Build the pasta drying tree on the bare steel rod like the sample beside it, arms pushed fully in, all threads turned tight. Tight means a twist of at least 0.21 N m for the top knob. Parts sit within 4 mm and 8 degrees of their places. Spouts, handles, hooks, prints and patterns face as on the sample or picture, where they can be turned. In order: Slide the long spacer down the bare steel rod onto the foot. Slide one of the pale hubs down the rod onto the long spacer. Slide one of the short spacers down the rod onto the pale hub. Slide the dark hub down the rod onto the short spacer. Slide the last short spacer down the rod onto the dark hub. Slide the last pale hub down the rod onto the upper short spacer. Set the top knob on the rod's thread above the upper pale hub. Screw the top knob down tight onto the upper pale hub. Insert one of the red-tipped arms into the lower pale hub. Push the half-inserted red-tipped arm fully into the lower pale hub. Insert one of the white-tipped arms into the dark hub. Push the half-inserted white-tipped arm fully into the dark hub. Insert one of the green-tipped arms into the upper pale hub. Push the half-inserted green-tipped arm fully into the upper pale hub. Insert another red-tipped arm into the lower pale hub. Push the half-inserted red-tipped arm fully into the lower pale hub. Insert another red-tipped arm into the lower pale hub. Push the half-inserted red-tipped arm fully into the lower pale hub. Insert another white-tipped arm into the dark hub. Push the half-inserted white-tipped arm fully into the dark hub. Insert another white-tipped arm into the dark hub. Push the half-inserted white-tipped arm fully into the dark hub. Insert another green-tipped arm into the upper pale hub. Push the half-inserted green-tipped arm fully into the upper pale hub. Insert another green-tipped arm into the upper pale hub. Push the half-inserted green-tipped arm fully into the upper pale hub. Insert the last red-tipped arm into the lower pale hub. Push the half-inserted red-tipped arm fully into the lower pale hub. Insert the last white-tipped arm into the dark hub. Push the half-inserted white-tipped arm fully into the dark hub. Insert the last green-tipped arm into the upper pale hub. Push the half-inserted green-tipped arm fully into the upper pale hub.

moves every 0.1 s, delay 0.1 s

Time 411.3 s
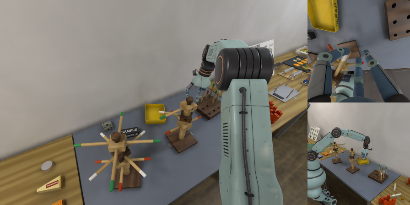C542 R558626402486599490595510470030t500467647i514513656m485508656e551538327 E471542

R498498492
R498500493
hold
hold
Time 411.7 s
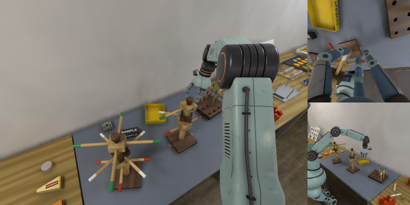C542 R557625400486599490594510468031t500466647i514513656m485508656e550535324 E471542

R497501491
R497501489
R496501489
Rt500501500
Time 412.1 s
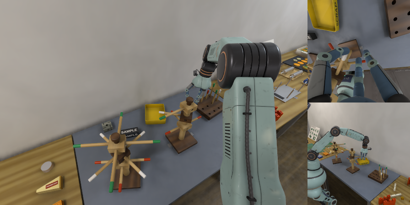C542 R557625399486599491594510467031t500465647i514513656m485508656e550535323 E471542

hold
hold
R499500495
R501499501t500501500
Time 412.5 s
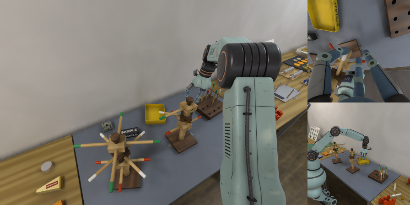C542 R557625400486599491594510466031t500465647i514513656m485508656e550534323 E471542

R503495508
R506492514500497500500
R510489516504498498500
R514489513508499496500
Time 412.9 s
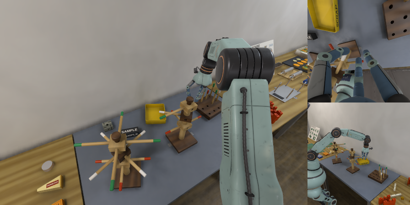C542 R559623405486599490595510469031t500466647i514513656m485508656e552539328 E471542

R517492510512500495500
R520497508515501493500
R522501508516502492500
R522503507516502492500
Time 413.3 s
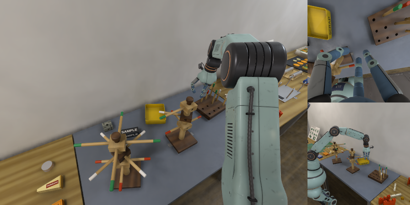C542 R567620410495599509595508470031t500466647i514513656m485508656e552534324 E471542

R522504507517501492500
R522505506517501491500
R522506505517501491500
R522506505517502492500
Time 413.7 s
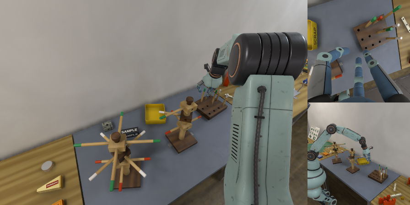C542 R577622413507594533595503470031t500466647i514513656m485508656e552527317 E471542

R522506505517502492500
R521507505516501491500
R521507505516501491500
R522508505517501492500
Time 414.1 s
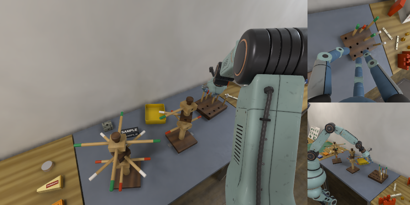C542 R587625416519582554595499468031t500466647i514513656m485508656e552524313 E471542

R523508504517501492500
R523508504517502492500
R522509504517501492500
R523509503517501491500
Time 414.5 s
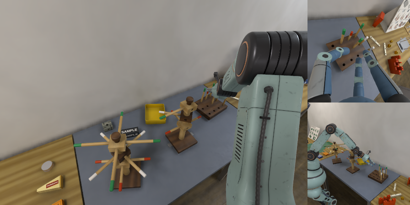C542 R597628418529563572594497466031t500466647i514513656m485508656e555526315 E471542

R522509504517501491500
R522509504517502492500
R522510505517502492500
R522511505517501491500
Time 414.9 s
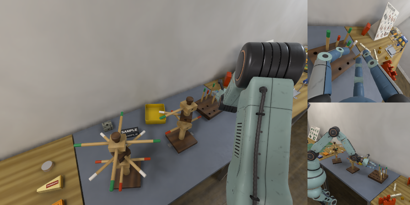C542 R607631420537540584593494463031t500466647i514513656m485508656e560533322 E471542

R521513506516501492500
R519514507514501493500
R516515508510501495500
R511514508507500497500
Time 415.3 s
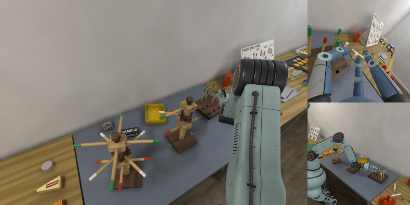C542 R615636423541517590591492460031t500466647i514513656m485508656e567547331 E471542

R507511507504500498500
R504508505
R501504503
hold
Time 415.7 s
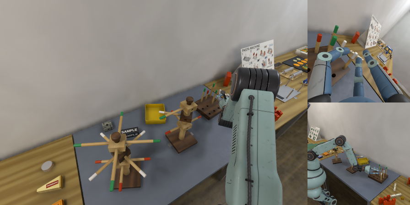C542 R618640426541511590591492459031t500466647i514513656m485508656e570556335 E471542

hold
hold
R502504501
R504509504
R507514507
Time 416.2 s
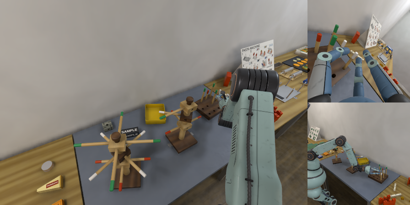C542 R619641426541511590591492459031t500466647i514513656m485508656e570557335 E471542

R508516510
R506515511
R504512512
R502508509
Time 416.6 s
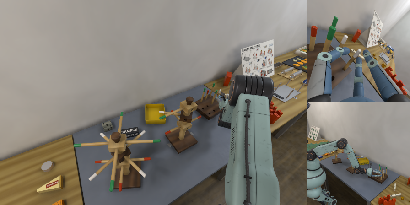C542 R621648431541511590591492459031t500466647i514513656m485508656e572564338 E471542

R501506506
hold
hold
hold
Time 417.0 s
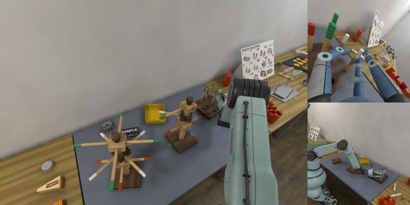C542 R622650433541511590591492459031t500466647i514513656m485508656e573567339 E471542

Rt500494499
Rt500514497
Rt500509500
Rt500508501
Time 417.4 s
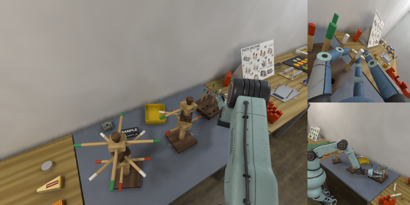C542 R622650433541511590591492459027t500471645i514513656m485508656e573567339 E471542

Rt500508500
Rt500509499
Rt500509499
Rt500507500
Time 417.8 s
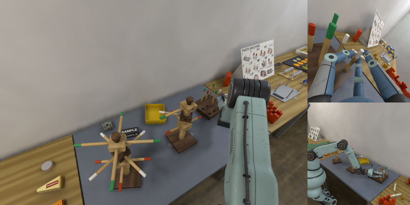C542 R622650433541511590591492459020t500481646i514513656m485508656e573567339 E471542

Rt500506500
Rt500505501
Rt500504502
Rt500505501
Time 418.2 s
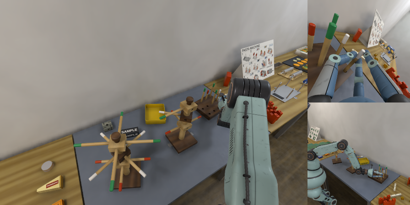C542 R622650433541511590591492459017t500487647i514513656m485510656e573567339 E471542

Rt500506500
Rt500509497
Rt500509495
Rt500505496
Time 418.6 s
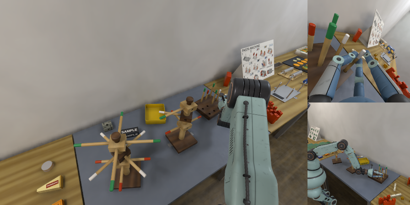C542 R622650433541511590591492459017t500490649i514515656m485511656e573567339 E471542

hold
hold
R500494500
R500487500
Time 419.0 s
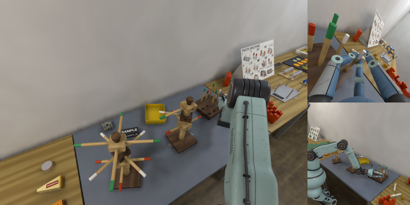C542 R622650433541511590591492459017t500490647i514516656m485512656e573567339 E471542

R500477499
R500471497499501501500
R497472492498503505500
R493478486497505510500
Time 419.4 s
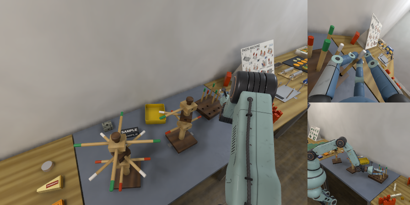C542 R622639432542513590591493458017t500490647i514516656m485512656e571559336 E471542

R490484481497507514500
R489487477496508515500
R488489475495508516500
R487491475495508516500
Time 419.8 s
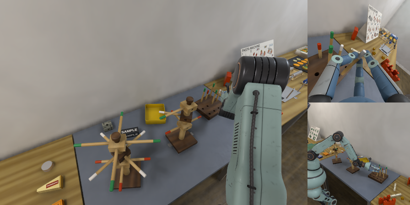C542 R617633423547527584586509449017t500490647i514516656m485512656e566545330 E471542

R487493475496508516500
R487494474496508517500
R487494474495508517500
R487494473495508516500
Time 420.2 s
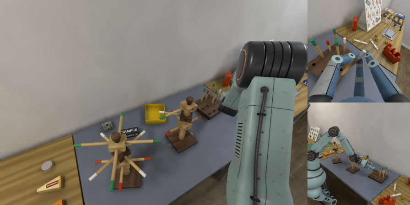C542 R612630411548543576575525439017t500490647i514516656m485512656e560533321 E471542

R487495473495508516500
R487495473495509516500
R487495473495509516500
R486496473495508517500
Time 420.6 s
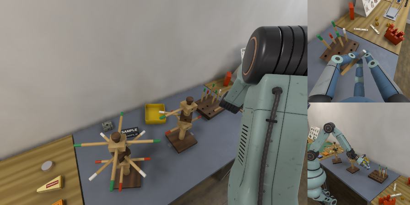C542 R606628399545559567559537428017t500490647i514516656m485512656e555523311 E471542

R486496473496508516500
R486496473496508516500
R486496473495508516500
R486497472495508517500
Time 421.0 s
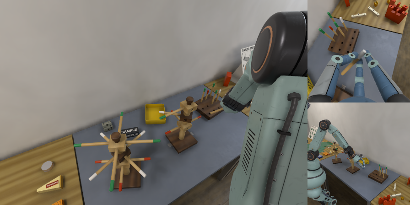C542 R599627387536573558539545420017t500490647i514516656m485512656e552516301 E471542

R486497473496508517500
R486497473495509516500
R485497473495508516500
R485497473495508516500
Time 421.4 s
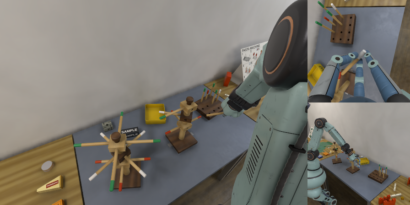C542 R592626375524584549517546413017t500490647i514516656m485512656e549511292 E471542

R483497475495509516500
R481497476495509516500
R480498478496508516500
R478497482497506514500
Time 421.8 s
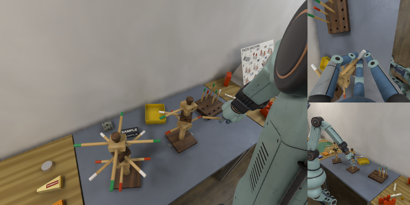C542 R584624364509591541495542409017t500490647i514516656m485512656e547508284 E471542

R478498489497504510500
R479499496498502506500
R484500501
R490500502500500501500
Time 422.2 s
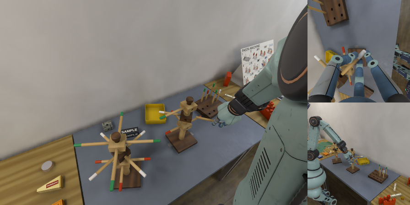C542 R574624360499592538485538409017t500490647i514516656m485512656e545507280 E471542

hold
R499500501
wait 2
R499500500
R498500500500500499500
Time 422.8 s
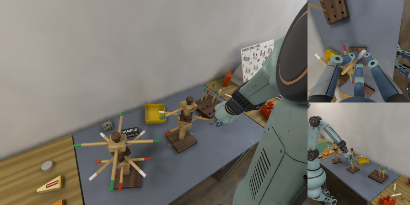C542 R572624361498592538485538409017t500490647i514516656m485512656e544507280 E471542

R497500500
R496500500500500499500
R496501500
R496502501
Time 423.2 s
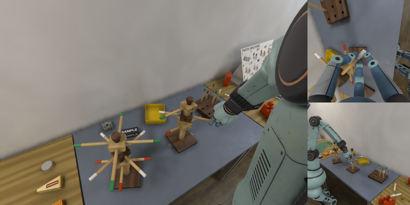C542 R571624361500592538485538409017t500490647i514516656m485512656e544507279 E471542

R495502501
R494501500
R495500499
R495501498
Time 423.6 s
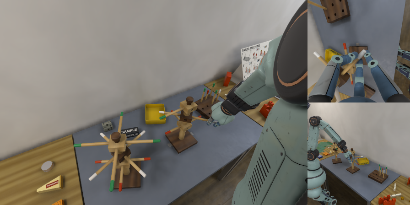C542 R569624361500592538485538409017t500490647i514516656m485512656e543507279 E471542

hold
hold
hold
Rt500495499
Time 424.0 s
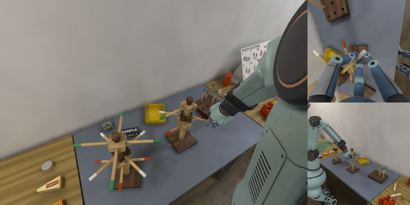C542 R568625360500592538485538409017t500490647i514516656m485511656e543506279 E471542

hold
Rt500495499
Rt500495499
Rt500495499
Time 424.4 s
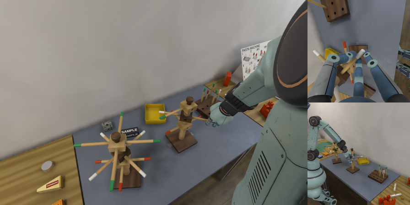C542 R568625360500592538485538409019t500484646i514513656m485509656e543506279 E471542

Rt500493500
Rt500491501
Rt500490501
Rt500491501
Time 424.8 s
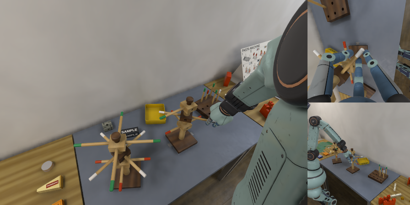C542 R568625360500592538485538409025t500475646i514513656m485509656e543506279 E471542

hold
hold
R500500498t500500499
R502501496
